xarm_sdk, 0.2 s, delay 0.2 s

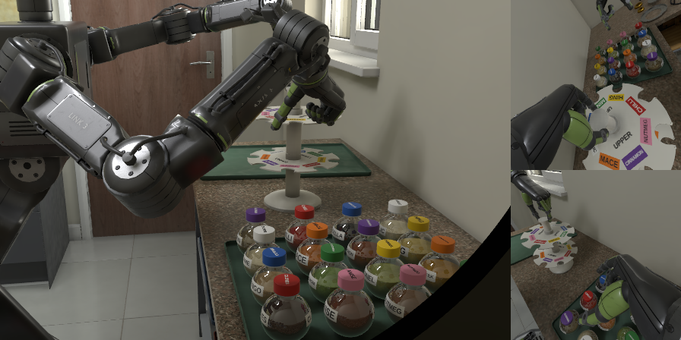R 500 -223 295, -25 52 -82, 91 42 -1, 59, tips 15 -4 125, 15 97 125, 6 44 74, -10 40 66, -21 39 59. L 580 139 304, 1 -1 -100, -39 92 -1, 23, tips 17 -21 124, 14 -72 125, 7 -45 62, -10 -42 56, -22 -41 51. Base. Camera 264 -1141 489, 16 94 -29, 99 -17 0
right.set_servo_cartesian([500.5, -223.3, 295.4, -179.4, -34.8, 114.5])
right.set_gripper_position(523)
right.move_thumb(15.1, -3.7, 124.5)
right.move_index(15.3, 96.8, 125.2)
right.move_middle(6.0, 43.8, 74.4)
right.move_ring(-9.9, 39.9, 65.8)
right.move_little(-21.4, 38.8, 59.4)
left.set_servo_cartesian([580.1, 138.5, 303.7, -179.3, 0.3, -157.3])
left.set_gripper_position(205)
left.move_thumb(17.5, -20.7, 123.9)
left.move_index(14.0, -72.4, 125.2)
left.move_middle(6.7, -45.4, 62.3)
left.move_ring(-10.1, -42.4, 56.1)
left.move_little(-21.6, -41.4, 50.8)
base.move(0.0, 0.0, 0.0)

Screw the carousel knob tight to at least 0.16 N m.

right.set_servo_cartesian([500.9, -223.2, 295.1, -179.4, -34.8, 114.4])
right.set_gripper_position(526)
right.move_thumb(15.3, -4.1, 124.3)
right.move_index(15.4, 97.0, 125.2)
right.move_middle(6.0, 43.8, 74.6)
right.move_little(-20.9, 38.7, 58.8)
left.set_servo_cartesian([580.6, 138.2, 303.5, -179.4, 0.3, -158.9])
left.set_gripper_position(70)
left.move_thumb(10.5, -46.7, 115.9)
left.move_index(18.7, -43.3, 116.1)
left.move_middle(6.7, -45.5, 62.2)
left.move_ring(-10.6, -41.9, 56.6)
left.move_little(-21.2, -41.4, 50.8)
base.move(0.0, 0.1, 0.0)
